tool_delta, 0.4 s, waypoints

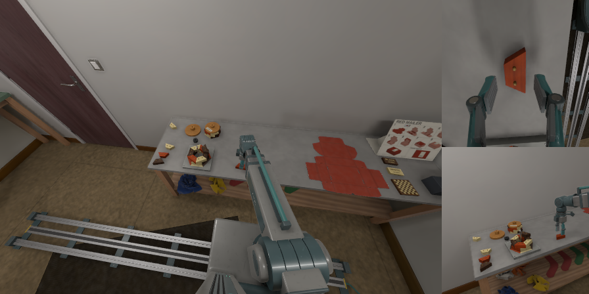R 140 841 500, 0 100 0, -22 0 -98, 51. Base. Camera 899, 0 80 60, 100 0 0

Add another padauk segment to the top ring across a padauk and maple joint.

R499499536500500500500
